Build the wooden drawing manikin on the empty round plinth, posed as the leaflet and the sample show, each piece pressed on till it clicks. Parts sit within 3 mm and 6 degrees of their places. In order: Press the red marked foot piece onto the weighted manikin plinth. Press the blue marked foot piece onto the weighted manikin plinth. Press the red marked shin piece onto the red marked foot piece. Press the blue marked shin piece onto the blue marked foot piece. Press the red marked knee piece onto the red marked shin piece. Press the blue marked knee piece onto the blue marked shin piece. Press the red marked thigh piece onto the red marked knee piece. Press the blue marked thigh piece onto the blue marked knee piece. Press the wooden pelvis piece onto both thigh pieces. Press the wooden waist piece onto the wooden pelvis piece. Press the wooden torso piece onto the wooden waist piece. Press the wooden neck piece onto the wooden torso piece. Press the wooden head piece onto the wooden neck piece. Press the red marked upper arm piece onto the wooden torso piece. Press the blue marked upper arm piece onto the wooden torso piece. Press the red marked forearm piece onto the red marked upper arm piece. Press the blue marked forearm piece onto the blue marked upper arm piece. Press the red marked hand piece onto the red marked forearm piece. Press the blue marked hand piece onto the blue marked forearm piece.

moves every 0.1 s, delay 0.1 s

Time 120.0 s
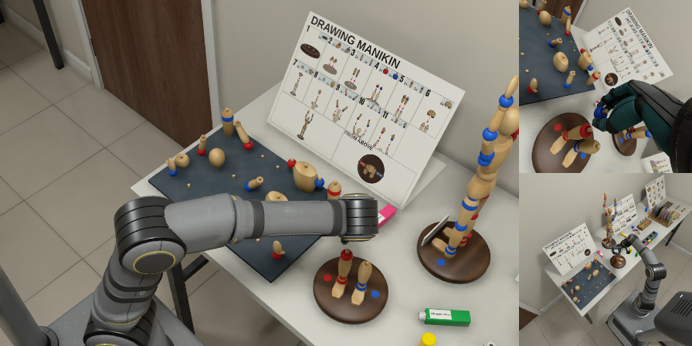C549 R540729409499600500530500595018t513523604i520553606m505553605e461666366

R525515478500509500500
R513519488500505499500
R504514496
R501507499499501500500
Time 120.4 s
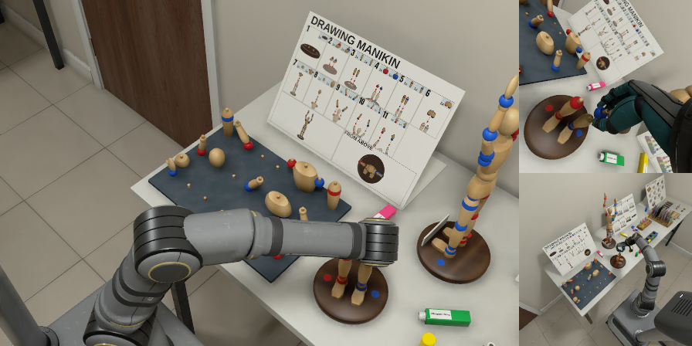C549 R546735403500600500538500593018t513523604i520553606m505553605e465668365

hold
R500500501
hold
hold
hold
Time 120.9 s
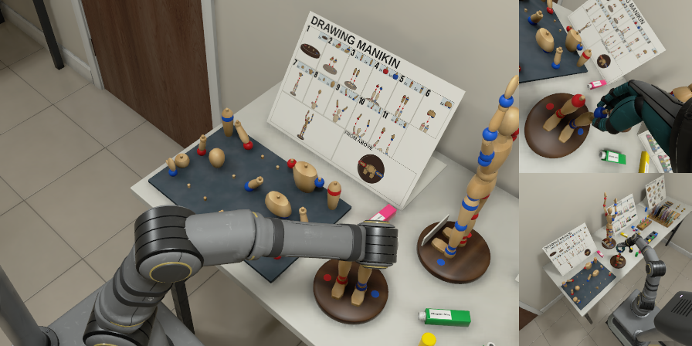C549 R546735403499600499538501592018t513523604i520553606m505553605e465668365

R500501500501500500500
R499503500503500500500
R499505500504500500500e501500494
R499506501
R500506500
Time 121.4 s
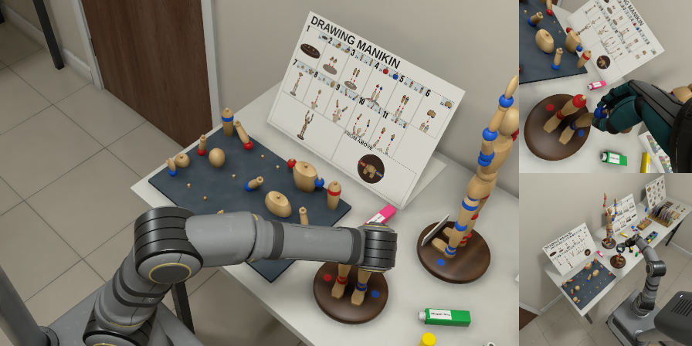C549 R546736404499600503538498592018t513523604i520553606m505553605e465668364

R500506501
R500505500
R500504500
Rt501504499i499497499
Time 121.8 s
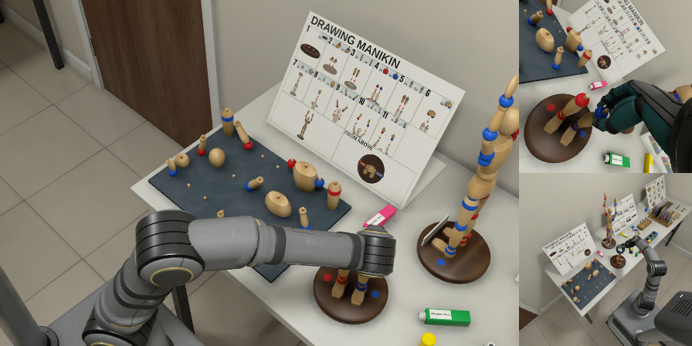C549 R546739404499600503538497592017t512523604i520553606m505553605e466668363

hold
hold
Rt501503500i500498500m500499500
R501500500t500501500i500499500
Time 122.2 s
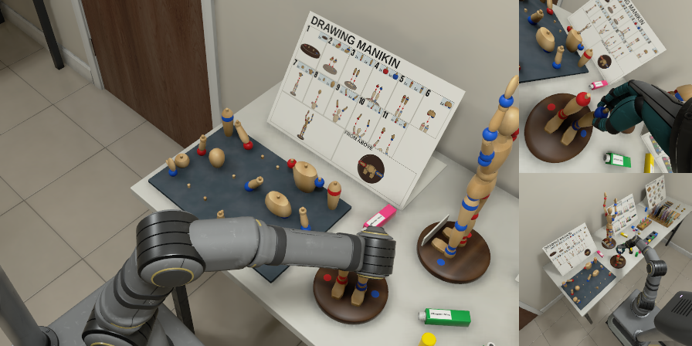C549 R546739404499600503538497592017t513523604i520553605m505553605e466668363

R501501500t500499500i500501500m500501500
Rt500499500i500502500m500502500
R500499500t500498500i500503500m500503500
R500497500t500498500i500503500m500503500
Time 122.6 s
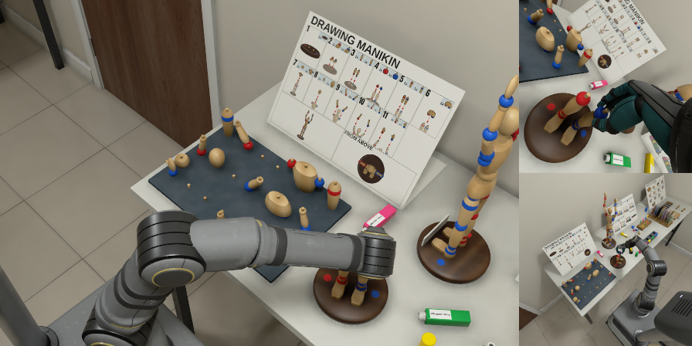C549 R546739404499600503538497592020t512522604i520554606m505554605e466668363

Ri500503500m500503500
R501496501t500499500
R501495501
R501494501
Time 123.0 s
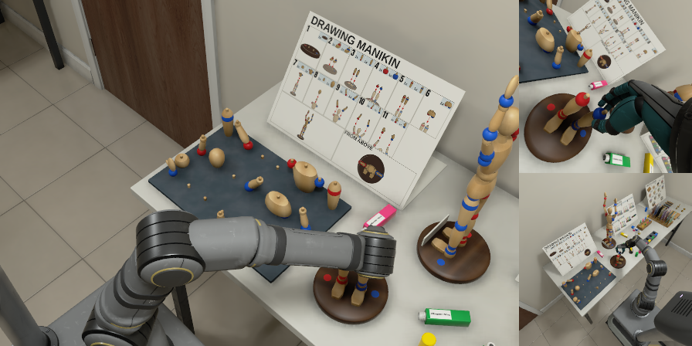C549 R546738404499600503538497592025t512520604i520557606m505558605e466668364

R501494500t500504500i500495500m500496500
Rt500505500i500494500m500495500
R500499500t500505500i500494500m500495500
R500502500t500505500i500493500m500494500
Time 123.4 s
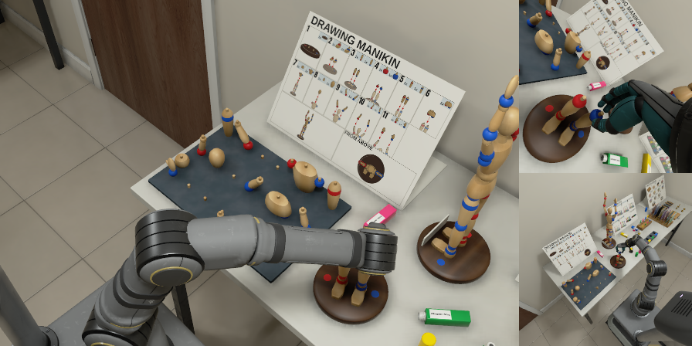C549 R546736404499600503538497592016t512524604i520552606m505553606e465668364

R500503500t500504500i500494500m500495500
Rt500502500i500493500m500494500
R500504500t501504499i499497499m500498499
R501506500t501511497i498495498m500495497
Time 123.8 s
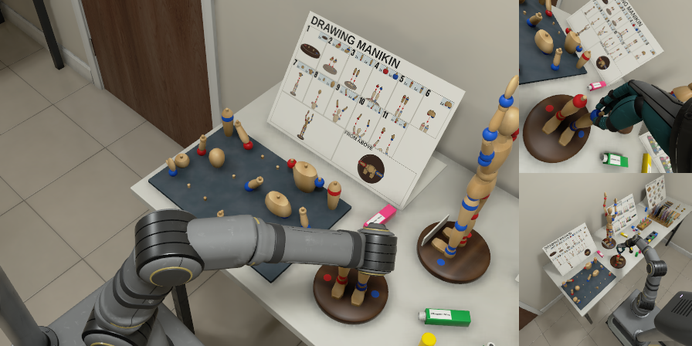C549 R546736404500600503538497592012t512525605i521548607m505550606e465668364

R501508500t502517494i498494497m500493496
R501510500t502517494i498493497m500492496
R500512500t502515495i499493497m500492496
R500513500t501508498i499495498m500494498
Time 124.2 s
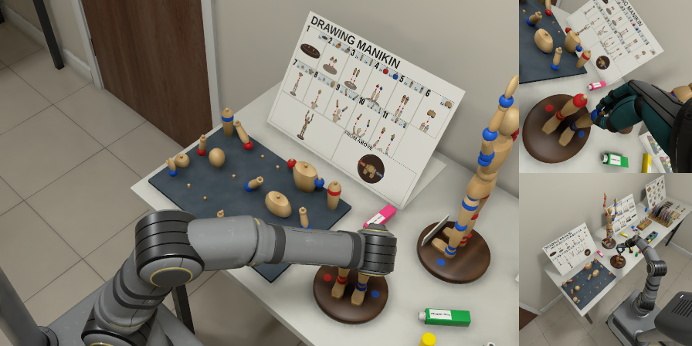C549 R546737404500600504538497592011t512527604i520548606m505551605e466668364

R501500500m500495498
hold
hold
Rt501507499i499496499m500496499
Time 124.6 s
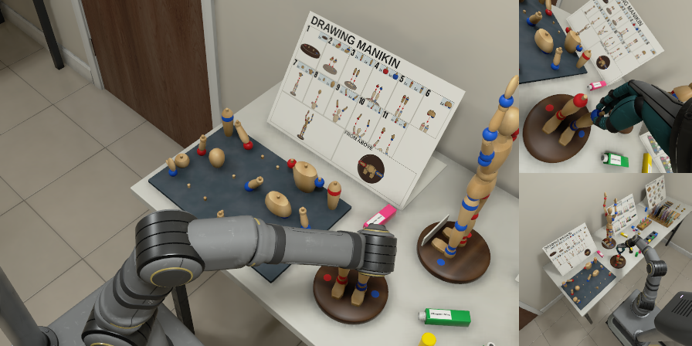C549 R546737404500600503538497592012t512525605i520548606m506551605e466668364

hold
Rt501507498
R500501500t500505499i499498499m500498499
Rt500501500i500499500m500499500
Rt500499500i500501500m500501500
Rt500499500i500501500m500502500
Rt500498500i500502500m500503500
Rt500497500i500503500m500503500
Rt500493500i500510500m500507500
Rt500492499i500511499m500508499
